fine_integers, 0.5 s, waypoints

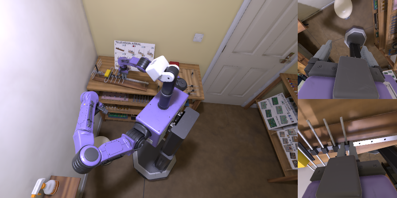R 627 -264 85, 0 0 -100, -91 -40 0, 15. L 379 251 323, 0 0 -100, 0 -100 0, 94. Base. Camera -123 451 1233, 29 -47 -83, -80 -59 6
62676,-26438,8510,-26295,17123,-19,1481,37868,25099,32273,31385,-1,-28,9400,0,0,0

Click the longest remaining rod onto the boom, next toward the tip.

62643,-26425,7302,-26288,17137,23,0,37973,25053,32257,31389,0,-44,9400,-10,0,7
